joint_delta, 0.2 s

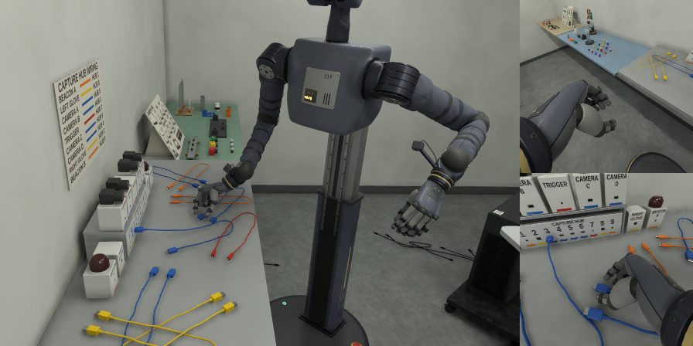R joints -34 25 -16 109 -45 -54 141, 332 -322 24, 59 15 -79, 25 -97 0, 16, tips 15 25 125, 15 69 126, 6 44 74, -10 40 66, -21 39 59. L joints -65 28 47 137 73 -44 18, 265 371 241, 19 -49 -85, -93 -36 0, 30, tips 15 -24 124, 21 -69 125, 4 -69 125, -12 -70 122, -27 -72 109. Torso joints 909. Base. Camera 1240 690 776, -71 -58 -40, -65 76 5

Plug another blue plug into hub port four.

R505495499482492513509499t500500500i500500500m500500500r500500500l500500500 Lt500500500i500500500m500500500r500500500l500500500 B500500500
